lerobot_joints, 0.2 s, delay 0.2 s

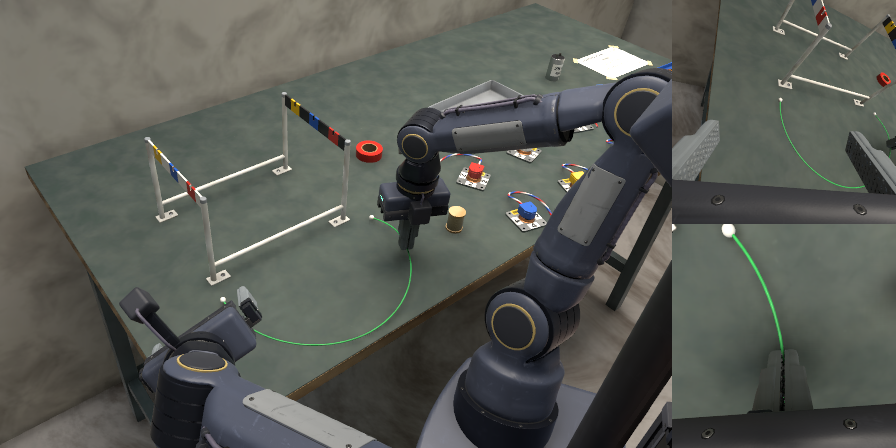R joints 28 -10 10 121 -19 64 49, 283 -333 35, 1 0 -100, -85 -52 -1, 1. L joints -15 1 -5 107 37 45 133, 451 74 192, 42 -73 -54, -62 -66 41, 110. Torso joints 379. Camera 167 482 778, 22 -72 -66, -95 -32 4
{"right_j1.pos": 27.8, "right_j2.pos": -10.4, "right_j3.pos": 10.4, "right_j4.pos": 121.4, "right_j5.pos": -18.8, "right_j6.pos": 63.7, "right_j7.pos": 48.7, "right_grip.pos": 1, "left_j1.pos": -15.0, "left_j2.pos": 1.4, "left_j3.pos": -5.3, "left_j4.pos": 107.2, "left_j5.pos": 36.8, "left_j6.pos": 44.6, "left_j7.pos": 133.2, "left_grip.pos": 100, "t1.pos": 378.9}

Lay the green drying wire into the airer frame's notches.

{"right_j1.pos": 25.1, "right_j2.pos": -17.9, "right_j3.pos": 20.6, "right_j4.pos": 110.5, "right_j5.pos": -15.1, "right_j6.pos": 74.8, "right_j7.pos": 69.1, "right_grip.pos": 2, "left_j1.pos": -14.9, "left_j2.pos": 1.4, "left_j3.pos": -5.3, "left_j4.pos": 107.3, "left_j5.pos": 36.9, "left_j6.pos": 44.6, "left_j7.pos": 133.1, "left_grip.pos": 100, "t1.pos": 379.2}
